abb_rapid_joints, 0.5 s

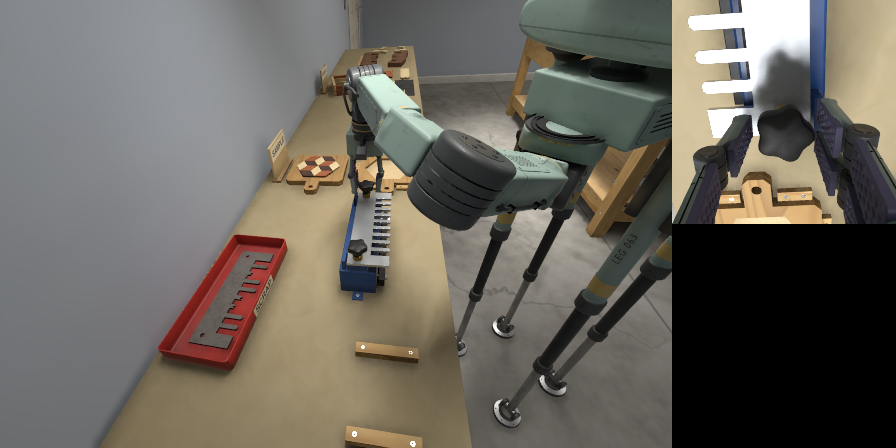R joints -23 112 75 123 64 90 -159, 498 -259 132, 0 0 -100, 83 -55 0, 47. Torso joints 619. Base. Camera 776 344 565, -22 -73 -65, -93 36 -8
MoveAbsJ [-23.4,111.8,74.5,122.6,63.7,90.4,-158.8], vmax, fine, tool0;
g_MoveTo 47.3;
Set_torso [618.6];
Set_base [0.0,0.0,0.0];

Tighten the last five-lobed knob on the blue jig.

MoveAbsJ [-23.4,111.8,74.6,122.7,63.7,90.3,-159.0], vmax, fine, tool0;
g_MoveTo 0.4;
